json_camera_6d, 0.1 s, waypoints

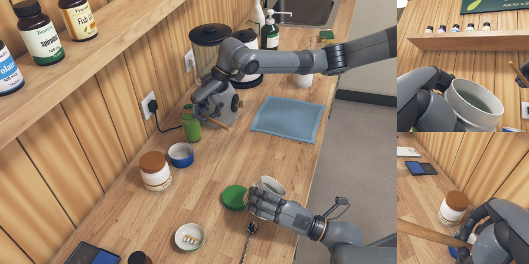R 29 -36 993, 15 87 48, -98 18 -2, 0, tips 17 34 107, 25 54 109, 6 45 63, -14 42 56. L 180 178 865, -60 -23 77, 71 29 64, 86, tips 17 11 122, 28 -92 126, 6 -93 126, -17 -91 121. Camera 1721, -11 -75 -65
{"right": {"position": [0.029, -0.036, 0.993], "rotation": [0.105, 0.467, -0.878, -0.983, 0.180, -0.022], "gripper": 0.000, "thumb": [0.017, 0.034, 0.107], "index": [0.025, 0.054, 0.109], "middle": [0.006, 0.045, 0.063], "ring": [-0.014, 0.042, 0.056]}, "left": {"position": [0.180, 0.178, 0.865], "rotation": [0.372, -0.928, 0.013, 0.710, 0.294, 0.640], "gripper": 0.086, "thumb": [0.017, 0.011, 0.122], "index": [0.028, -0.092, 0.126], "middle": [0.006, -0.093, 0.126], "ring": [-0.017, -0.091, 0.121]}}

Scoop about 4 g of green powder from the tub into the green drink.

{"right": {"position": [0.009, -0.034, 0.987], "rotation": [-0.032, 0.409, -0.912, -0.999, -0.002, 0.034], "gripper": 0.000, "thumb": [0.023, 0.049, 0.100], "index": [0.024, 0.038, 0.097], "middle": [0.006, 0.045, 0.063], "ring": [-0.013, 0.042, 0.056]}, "left": {"position": [0.180, 0.178, 0.866], "rotation": [0.366, -0.931, 0.009, 0.715, 0.287, 0.637], "gripper": 0.072, "thumb": [0.018, -0.032, 0.125], "index": [0.026, -0.069, 0.125], "middle": [0.006, -0.066, 0.121], "ring": [-0.016, -0.086, 0.121]}}
